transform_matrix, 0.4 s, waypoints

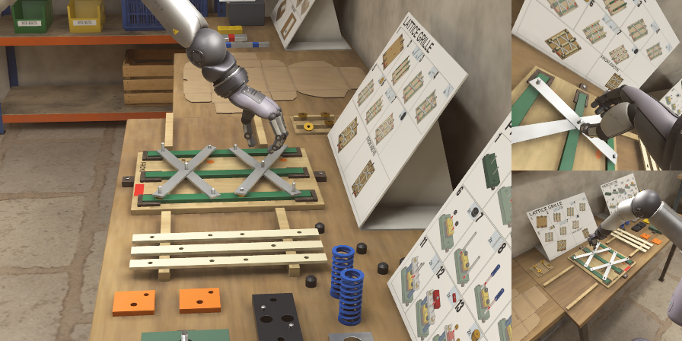R 590 -251 77, 6 9 -99, 80 -60 0, 30, tips 12 17 105, 17 62 106, 3 58 104, -10 59 102. Base. Camera 113 -1562 628, 30 86 -40, 94 -33 1
matrix: 0.592 0.803 0.065 0.590 0.798 -0.596 0.094 -0.251 0.114 -0.004 -0.993 0.077; gripper: 0.030; thumb: 0.012 0.017 0.105; index: 0.017 0.062 0.106; middle: 0.003 0.058 0.104; ring: -0.010 0.059 0.102
base: 0.000 0.000 0.000

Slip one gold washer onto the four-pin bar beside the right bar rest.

matrix: 0.590 0.804 0.071 0.591 0.798 -0.594 0.103 -0.252 0.125 -0.004 -0.992 0.076; gripper: 0.061; thumb: 0.012 -0.011 0.103; index: 0.013 0.089 0.104; middle: 0.004 0.036 0.067; ring: -0.008 0.033 0.057
